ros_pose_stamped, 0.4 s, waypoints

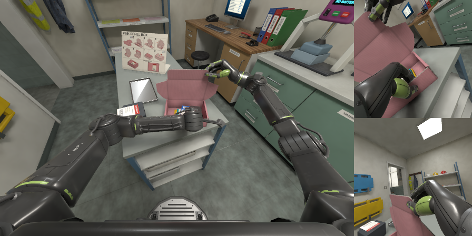R 629 -142 1105, 0 95 -32, 71 23 67, 0, tips 21 43 123, 22 58 126, 4 48 123, -12 48 121, -28 50 109. L 504 -96 903, 21 -4 -98, -96 17 -22, 0, tips 15 -40 124, 21 -53 125, 4 -51 124, -12 -50 121, -27 -51 109. Base. Head 0 49. Camera 102 -2 1386, 66 0 -75, 0 -100 0
right_pose: {position: {x: 0.6291, y: -0.1423, z: 1.1048}, orientation: {x: -0.315, y: -0.750, z: -0.537, w: 0.222}}
right_gripper: {position: 0.0000}
right_thumb: {thumb_x: 0.0211, thumb_y: 0.0430, thumb_z: 0.1230}
right_index: {index_x: 0.0217, index_y: 0.0576, index_z: 0.1264}
right_middle: {middle_x: 0.0040, middle_y: 0.0481, middle_z: 0.1229}
right_ring: {ring_x: -0.0122, ring_y: 0.0483, ring_z: 0.1212}
right_little: {little_x: -0.0276, little_y: 0.0499, little_z: 0.1091}
left_pose: {position: {x: 0.5039, y: -0.0964, z: 0.9027}, orientation: {x: -0.640, y: 0.761, z: -0.084, w: 0.068}}
left_gripper: {position: 0.0000}
left_thumb: {thumb_x: 0.0151, thumb_y: -0.0398, thumb_z: 0.1241}
left_index: {index_x: 0.0214, index_y: -0.0527, index_z: 0.1250}
left_middle: {middle_x: 0.0043, middle_y: -0.0512, middle_z: 0.1236}
left_ring: {ring_x: -0.0122, ring_y: -0.0496, ring_z: 0.1212}
left_little: {little_x: -0.0269, little_y: -0.0507, little_z: 0.1087}
base: {forward: 0.0000, left: 0.0000, turn_left: 0.000}
head: {pan: 0.001, tilt: 0.850}

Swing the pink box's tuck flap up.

right_pose: {position: {x: 0.6214, y: -0.1415, z: 1.0928}, orientation: {x: -0.221, y: -0.807, z: -0.533, w: 0.122}}
right_thumb: {thumb_x: 0.0146, thumb_y: 0.0682, thumb_z: 0.1100}
right_index: {index_x: 0.0192, index_y: 0.0342, index_z: 0.1159}
right_middle: {middle_x: 0.0049, middle_y: 0.0457, middle_z: 0.1222}
right_ring: {ring_x: -0.0122, ring_y: 0.0482, ring_z: 0.1212}
right_little: {little_x: -0.0277, little_y: 0.0506, little_z: 0.1091}
left_pose: {position: {x: 0.5038, y: -0.0963, z: 0.9031}, orientation: {x: -0.644, y: 0.758, z: -0.085, w: 0.067}}
left_thumb: {thumb_x: 0.0141, thumb_y: -0.0676, thumb_z: 0.1111}
left_index: {index_x: 0.0190, index_y: -0.0315, index_z: 0.1140}
left_middle: {middle_x: 0.0047, middle_y: -0.0446, middle_z: 0.1200}
left_ring: {ring_x: -0.0121, ring_y: -0.0481, ring_z: 0.1203}
base: {forward: -0.0002, left: 0.0003, turn_left: 0.000}
